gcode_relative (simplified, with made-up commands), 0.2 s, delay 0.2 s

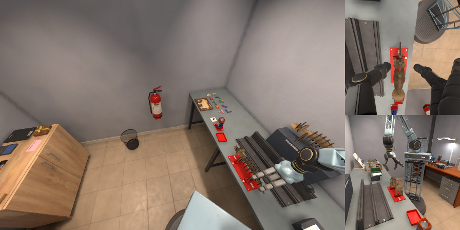R 514 -134 220, -6 6 -100, -72 69 9, 59, tips 0 -42 176, 30 125 157, 0 40 178, -30 125 157. Base. Camera 8 248 978, 59 39 -71, 55 -83 0

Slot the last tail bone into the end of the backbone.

G91 G1 X-2.2 Y-3.1 Z12.9 A0.0 B0.0 C0.0 S59.8
